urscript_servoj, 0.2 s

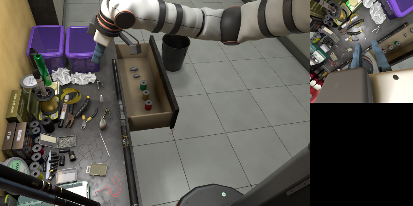R joints 11 46 91 38 -83 21, 461 -458 921, 33 -13 -94, -36 -93 0, 26. Torso joints 831. Camera 446 64 1344, -21 -61 -77, -97 21 10
servoj([0.1954, 0.7996, 1.5873, 0.6660, -1.4400, 0.3709])
rq_move(185)
set_torso([0.831])

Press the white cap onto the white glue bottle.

servoj([0.1953, 0.8117, 1.5981, 0.6769, -1.4482, 0.3783])
set_torso([0.806])
